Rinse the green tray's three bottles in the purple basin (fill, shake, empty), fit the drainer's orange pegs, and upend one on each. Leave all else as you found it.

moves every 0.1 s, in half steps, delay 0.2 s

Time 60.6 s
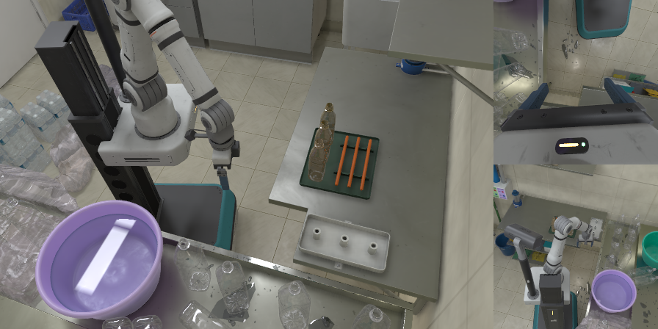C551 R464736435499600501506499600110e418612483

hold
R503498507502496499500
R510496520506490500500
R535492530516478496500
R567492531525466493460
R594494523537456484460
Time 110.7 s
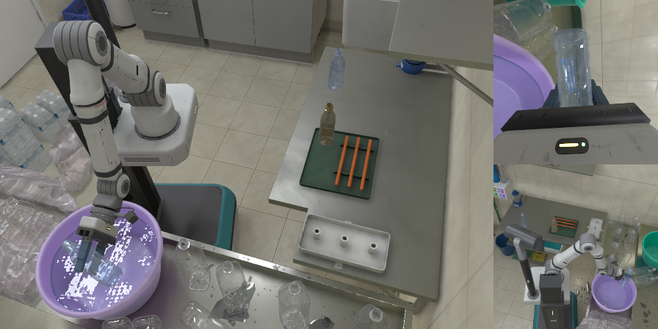C551 R379729355480532408493405469050e393626446

R631434526497456531500
R648442520491456522500
R653450520488454519500
R655456521486452520500
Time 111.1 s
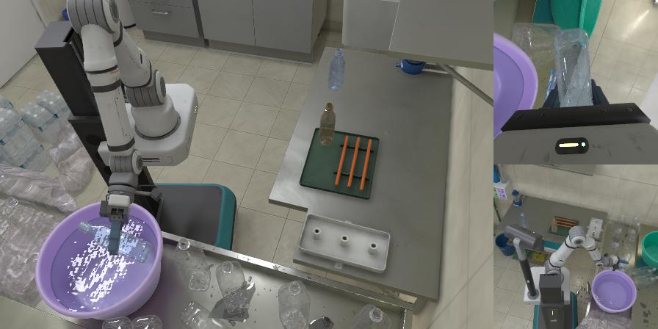C551 R403715361498531405535411471050e400617462

R656460523486452520500
R657462527484452519500
R657464531482452520500
R656466536480452520500
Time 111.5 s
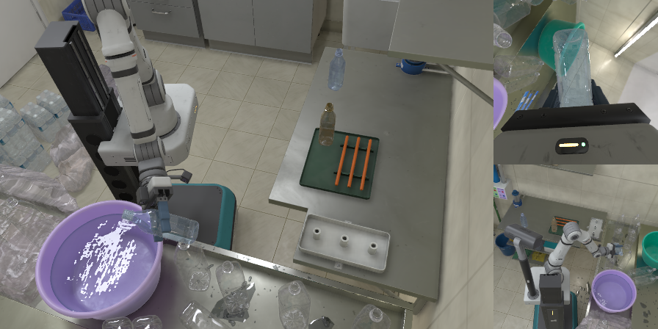C551 R440705367530522407556417498050e407614471

R656470540480452520500
R653472545477452519500
R653474550475452518500
R651476557473452519500
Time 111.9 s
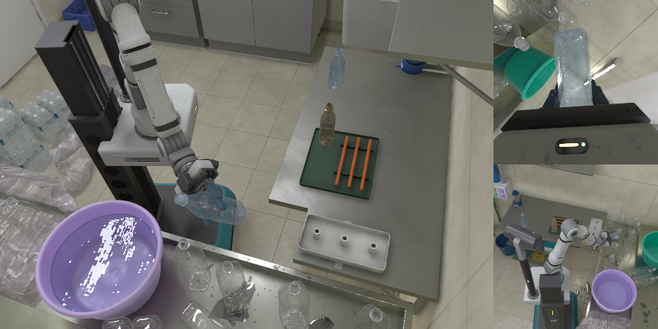C551 R472699376557516419563429530050e413614473

R649480562472452517500
R645482570471452515500
R641482575471454513500
R638486585468456512500
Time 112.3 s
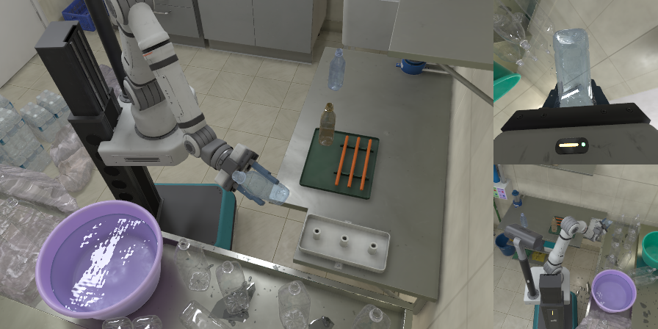C551 R504694389579510440555446564050e421616472

R632488592467456510500
R625492601467454510500
R619496607469456507500
R610500617470456505500
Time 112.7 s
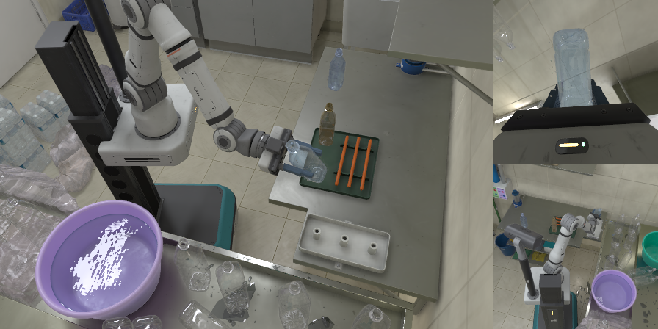C551 R531691408594507466535469589050e430619472

R602504626470458505500
R588508634472458504500
R578514640474458503500
R566518644474458503500
